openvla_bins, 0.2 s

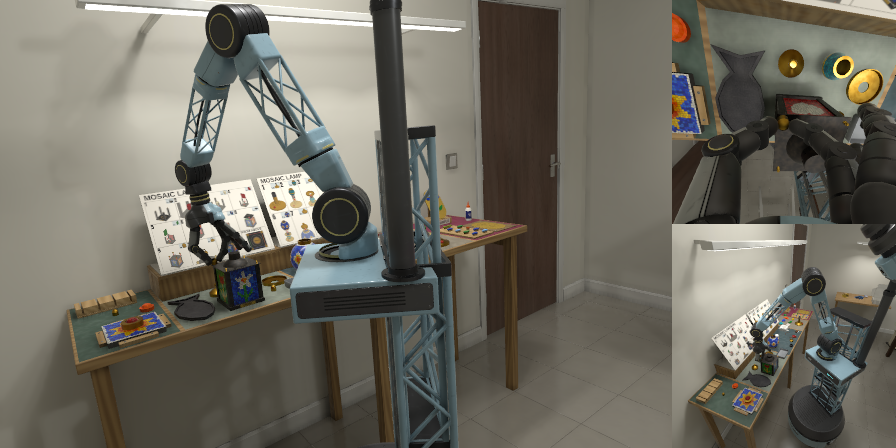R -391 104 1420, 16 96 25, 79 -27 55, 13, tips 0 -20 176, 30 103 172, 0 17 178, -30 107 170. Base. Camera 502, -9 -98 -20

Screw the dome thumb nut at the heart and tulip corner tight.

128 128 127 134 203 144 0 128 128 128 128 128 128 128 128 128 128 128 128 128 128 128
